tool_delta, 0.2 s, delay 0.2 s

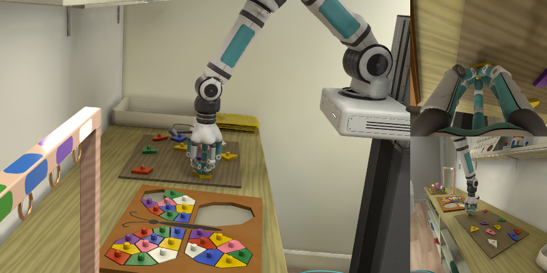R 29 518 1404, 0 100 1, 64 -1 77, 8, tips 0 -12 146, 12 -4 146, 7 10 147, -7 10 146, -12 -4 146. Base. Camera 1313, 2 28 96, 100 -7 0

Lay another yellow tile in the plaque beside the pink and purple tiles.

R495470456500500483492t500511493i483506489m489484487r510486489l517505489 B500500500
